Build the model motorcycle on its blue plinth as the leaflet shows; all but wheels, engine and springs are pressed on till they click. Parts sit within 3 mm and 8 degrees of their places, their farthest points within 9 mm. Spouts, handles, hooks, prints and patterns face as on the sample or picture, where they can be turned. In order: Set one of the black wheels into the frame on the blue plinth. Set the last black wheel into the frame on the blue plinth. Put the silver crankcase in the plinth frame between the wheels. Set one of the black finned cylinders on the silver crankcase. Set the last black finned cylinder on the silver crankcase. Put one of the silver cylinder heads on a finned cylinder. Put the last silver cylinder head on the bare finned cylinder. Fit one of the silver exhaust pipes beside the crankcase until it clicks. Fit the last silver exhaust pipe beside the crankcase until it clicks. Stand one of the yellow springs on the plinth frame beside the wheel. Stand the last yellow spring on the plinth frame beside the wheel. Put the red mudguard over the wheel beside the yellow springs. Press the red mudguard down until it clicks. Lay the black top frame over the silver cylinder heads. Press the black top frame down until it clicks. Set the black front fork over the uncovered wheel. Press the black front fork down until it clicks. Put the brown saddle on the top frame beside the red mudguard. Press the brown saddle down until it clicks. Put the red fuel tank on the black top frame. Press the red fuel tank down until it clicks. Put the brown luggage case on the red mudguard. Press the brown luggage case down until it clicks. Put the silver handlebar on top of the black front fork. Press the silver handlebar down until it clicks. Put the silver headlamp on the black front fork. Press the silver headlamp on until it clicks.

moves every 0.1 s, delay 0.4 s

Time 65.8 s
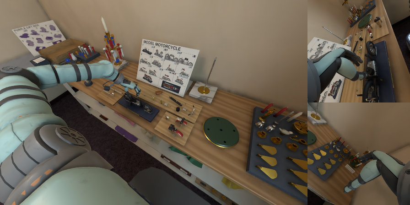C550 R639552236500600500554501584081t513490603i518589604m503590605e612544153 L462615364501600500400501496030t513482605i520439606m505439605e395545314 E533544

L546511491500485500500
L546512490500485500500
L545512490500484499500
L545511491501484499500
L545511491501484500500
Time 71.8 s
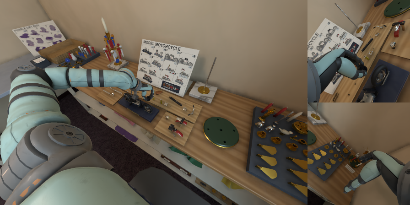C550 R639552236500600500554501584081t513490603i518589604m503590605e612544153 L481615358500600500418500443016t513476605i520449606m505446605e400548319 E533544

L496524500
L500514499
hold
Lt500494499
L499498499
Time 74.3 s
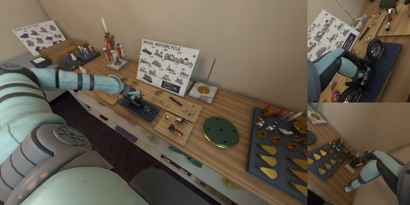C550 R639552236500600500554501584081t513490603i518589604m503590605e612544153 L467625360500600499416500446016t512476605i520450606m505446605e395543314 E533544

Lt500499500i500501500
Lt500501500i500499500m500499500
Lt500501500i500498500
Lt500502500i500498500m500498500
Lt500502500i500497500m500497500
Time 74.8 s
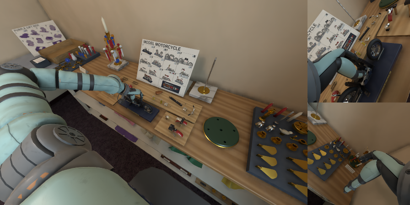C550 R639552236500600500554501584081t513490603i518589604m503590605e612544153 L467625360500600499416500446016t512477605i520450606m505446605e395543314 E533544

Lt500505500i500492500m500494500
Lt501503500i500490500m500497500
Li500493500
Li500498500
Li500501500
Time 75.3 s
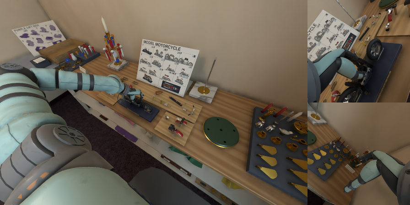C550 R639552236500600500554501584081t513490603i518589604m503590605e612544153 L467625360500600499416500446022t512479605i520447606m505443605e395543314 E533544

hold
L499498500t500499500
L499492500
L500485499
L500482499
L500484499
L499490499
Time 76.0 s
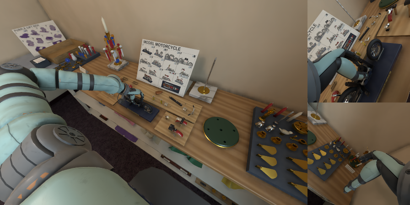C550 R639552236500600500554501584081t513490603i518589604m503590605e612544153 L467625360500600499416500446028t512481605i520440606m505440605e395543314 E533544

hold
hold
hold
L505489499t500502500i500498500m500498500
L513482498500499500500
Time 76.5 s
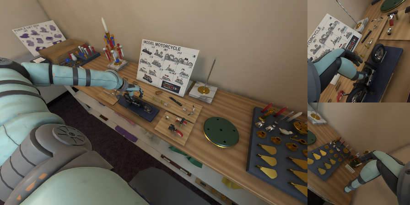C550 R639552236500600500554501584081t513490603i518589604m503590605e612544153 L467618360500600500416500446028t513481605i520440606m505440605e395538312 E533544

L527491496500498500500
L540503495500497500500
L546509495500497500500e521536523
L547511494500497500500e526536523
L547512494501496500500
L547512494501496499500
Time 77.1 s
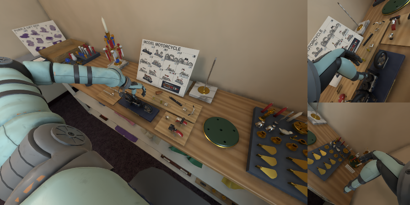C550 R639552236500600500554501584081t513490603i518589604m503590605e612544153 L474614360500600499417499445031t512482605i520438606m505439605e396540314 E533544

L546511494500497499500
L546511493500497500500
L546511493501497500500
L546512494501497499500
L546512494501496499500
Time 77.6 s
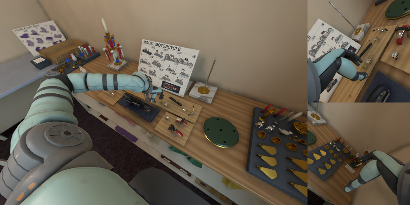C550 R639553236500600500554501584081t513490603i518589604m503590605e612544153 L500621357500600499421499439032t512483605i520438606m505438606e411561326 E533544

L544511494500496500500
L537509495
L528507496501499499500
L514503498501499499500
L503500499
